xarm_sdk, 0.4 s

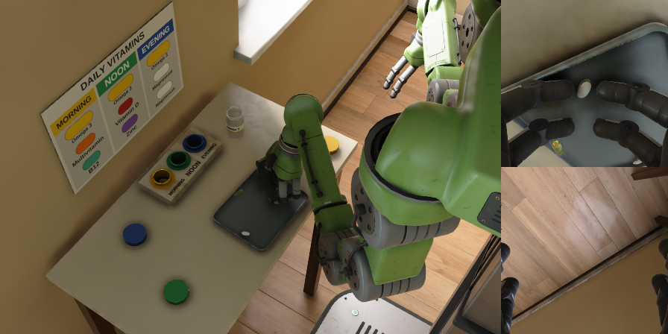R 269 -550 -8, 0 0 -100, 57 82 0, 126, tips 18 -74 147, 18 74 147, -18 74 147, -18 -74 147. L 398 -19 7, 13 21 -97, -85 53 0, 17, tips 18 17 130, 18 -16 131, -18 -16 131, -18 16 131. Base. Camera 17 667 1144, 33 -50 -80, -84 -54 0
right.set_servo_cartesian([269.0, -549.8, -7.6, 179.9, -0.2, 145.0])
right.set_gripper_position(850)
right.move_thumb(18.4, -73.9, 146.7)
right.move_index(18.4, 73.7, 146.7)
right.move_middle(-18.4, 73.7, 146.7)
right.move_ring(-18.4, -73.7, 146.7)
left.set_servo_cartesian([398.0, -18.6, 7.4, 180.0, 14.1, -121.8])
left.set_gripper_position(113)
left.move_thumb(18.4, 16.6, 130.4)
left.move_index(18.4, -16.1, 130.7)
left.move_middle(-18.4, -15.9, 130.9)
left.move_ring(-18.4, 15.8, 130.7)
base.move(0.0, 0.0, 0.0)

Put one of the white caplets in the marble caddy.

right.set_servo_cartesian([269.2, -549.9, -7.7, 179.9, -0.2, 145.0])
right.move_ring(-18.4, -73.6, 146.7)
left.set_servo_cartesian([397.7, -18.7, 7.0, 179.9, 14.1, -121.8])
left.set_gripper_position(17)
left.move_thumb(18.4, 8.9, 130.5)
left.move_index(18.4, -8.4, 130.7)
left.move_middle(-18.4, -7.5, 131.0)
left.move_ring(-18.4, 7.9, 130.8)
base.move(0.1, 0.0, 0.0)
